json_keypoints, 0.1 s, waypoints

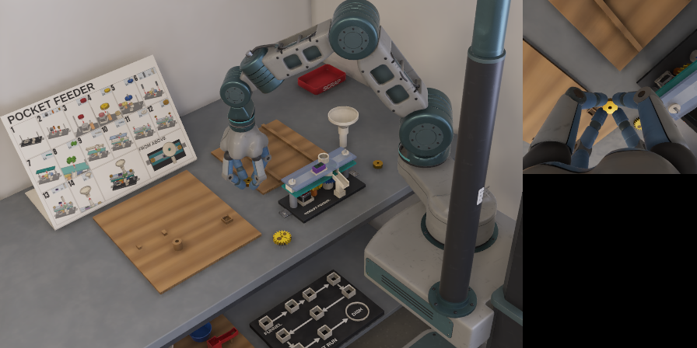R 516 216 88, 0 0 -100, -100 3 0, 19, tips 0 -18 156, 19 0 156, 0 19 156, -19 0 156. Base. Camera -590 934 1148, 65 -44 -62, -61 -79 -8
{"arm": {"points": [516.2, 215.7, 207.6, 535.6, 215.3, 87.6, 497.0, 216.5, 87.6], "thumb": [0.0, -18.5, 156.1], "index": [19.1, 0.0, 156.4], "middle": [0.0, 19.2, 156.4], "ring": [-18.6, 0.0, 156.4]}, "base": [0.0, 0.0, 0.000]}

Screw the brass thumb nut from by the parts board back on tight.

{"arm": {"points": [465.7, 167.1, 247.6, 477.3, 169.4, 127.6, 453.6, 164.1, 127.6], "thumb": [0.0, -8.8, 151.7], "index": [2.6, 0.0, 147.9], "middle": [0.0, 3.0, 148.5], "ring": [-2.2, 0.0, 147.9]}}
